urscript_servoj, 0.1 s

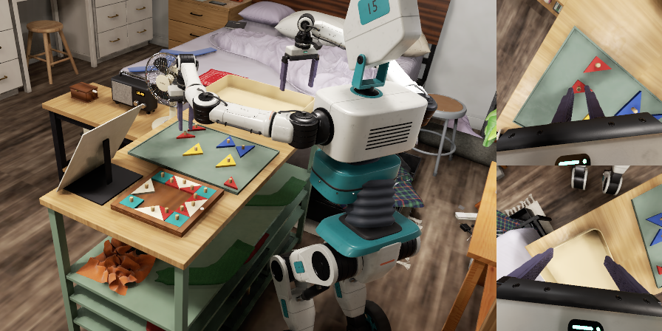R joints 107 11 -87 60 -79 104 -129, 544 -70 962, 0 0 -100, 0 100 0, 128. L joints 88 45 -78 58 -97 98 3, 576 405 832, 0 0 -100, -16 -99 0, 27. Torso joints 229. Base. Camera -965 1003 1687, 74 -43 -52, -46 -89 8
servoj([1.8671, 0.1952, -1.5148, 1.0449, -1.3718, 1.8116, -2.2592]) # right
rq_move(0) # right
servoj([1.5335, 0.7918, -1.3561, 1.0177, -1.6942, 1.7169, 0.0548]) # left
rq_move(201) # left
set_torso([0.229])
set_base([0.000, 0.000, 0.0000])

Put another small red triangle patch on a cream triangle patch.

servoj([1.8670, 0.1946, -1.5147, 1.0440, -1.3717, 1.8119, -2.2595]) # right
servoj([1.5234, 0.7972, -1.3562, 1.0263, -1.6956, 1.7046, 0.0581]) # left
set_base([0.000, 0.000, -0.0005])
